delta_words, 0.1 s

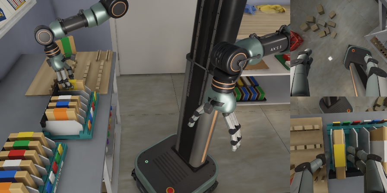R -344 616 827, 26 96 -6, 2 -6 -100, 41, tips 0 -30 146, 12 29 147, -12 28 147. L 201 520 443, -4 98 -22, -73 12 68, 126, tips 0 75 145, 12 -74 147, -12 -74 147. Base. Camera 741, 0 65 76, 100 0 0

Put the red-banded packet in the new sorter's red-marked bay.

R up 12 near 1 open 1t500500500i500500500m500501500 L right 0 B500500500
